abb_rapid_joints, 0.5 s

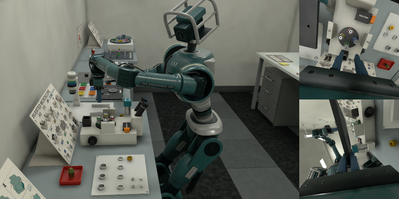R joints 11 58 -14 78 148 -92 -8, 400 -315 182, 2 100 -1, 1 -1 -100, 10. L joints 100 12 -95 77 101 -89 -112, 497 6 236, -1 -1 -100, -6 100 -1, 34. Torso joints 380. Base. Camera 367 1456 847, -8 -92 -39, -100 8 3
T_ROB_R: MoveAbsJ [10.5,57.9,-13.6,77.9,148.4,-91.8,-7.7], vmax, fine, tool0;
T_ROB_R: g_MoveTo 9.9;
T_ROB_L: MoveAbsJ [99.9,11.6,-95.2,77.1,100.8,-88.8,-111.8], vmax, fine, tool0;
T_ROB_L: g_MoveTo 33.7;
Set_torso [380.1];
Set_base [0.0,0.0,0.0];

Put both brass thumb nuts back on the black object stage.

T_ROB_R: MoveAbsJ [8.4,54.4,-11.9,84.4,146.3,-86.5,-5.9], vmax, fine, tool0;
T_ROB_R: g_MoveTo 0.2;
T_ROB_L: MoveAbsJ [99.9,11.7,-95.2,77.3,100.8,-88.8,-111.7], vmax, fine, tool0;
Set_base [0.1,0.0,0.0];
